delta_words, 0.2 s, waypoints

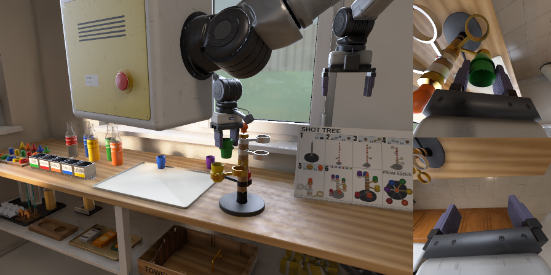R 374 56 754, 0 100 0, 96 0 -28, 94. L 65 234 895, 0 100 0, -90 0 -44, 46. Base. Camera 1294, 0 23 97, 100 0 0

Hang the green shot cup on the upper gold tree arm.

R right 0 tipaway 0 L right 33 down 6 near 30 cw 1 close 2 B500500500
